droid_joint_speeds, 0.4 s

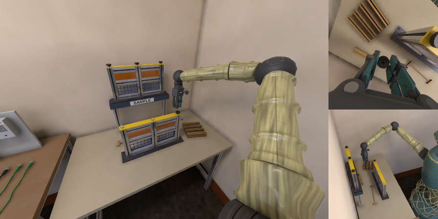R joints 144 54 27 89 119 76 5, 752 -543 264, 1 0 -100, -18 98 0, 28. Torso joints 555. Base. Head -31 30. Camera 128 -48 679, 74 -44 -50, -51 -86 0

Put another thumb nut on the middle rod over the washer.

[0.19, 0.00, 0.13, 0.37, -0.02, 0.10, -0.30, 0.82, 0.000, 0.000, 0.000, 0.000, 0.00, 0.00]
